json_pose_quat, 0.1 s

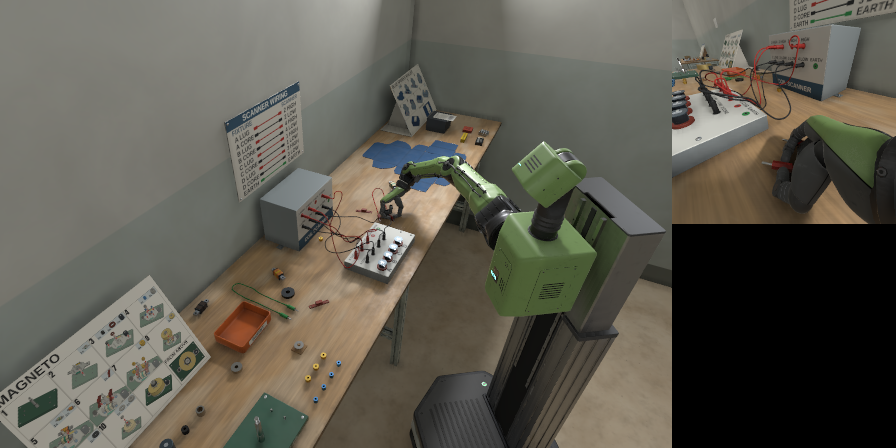R 257 -625 -2, 2 57 -82, 100 -3 0, 0, tips 19 35 107, 21 56 108, 6 43 70, -10 40 61. Base. Camera 645 751 1059, -9 -79 -61, -99 12 -1
{"arm": {"position": [0.257, -0.625, -0.002], "rotation": [0.208, -0.683, -0.665, -0.218], "gripper": 0.000, "thumb": [0.019, 0.035, 0.107], "index": [0.021, 0.056, 0.108], "middle": [0.006, 0.043, 0.070], "ring": [-0.010, 0.040, 0.061]}, "base": [0.000, 0.000, 0.000]}

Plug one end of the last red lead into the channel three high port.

{"arm": {"rotation": [0.209, -0.684, -0.665, -0.218], "thumb": [0.019, 0.047, 0.099], "index": [0.021, 0.043, 0.100], "middle": [0.006, 0.043, 0.067], "ring": [-0.010, 0.040, 0.058]}}
